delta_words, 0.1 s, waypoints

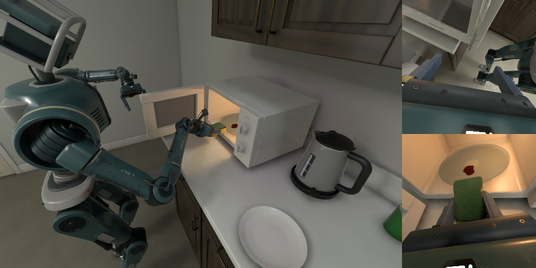R 71 492 791, 69 43 58, 64 0 -77, 52. L -351 427 938, 47 71 -52, -75 0 -67, 110. Camera 1494, 0 55 83, 100 0 0

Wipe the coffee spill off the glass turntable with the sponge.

R right 0 close 2 L right 1 cw 1
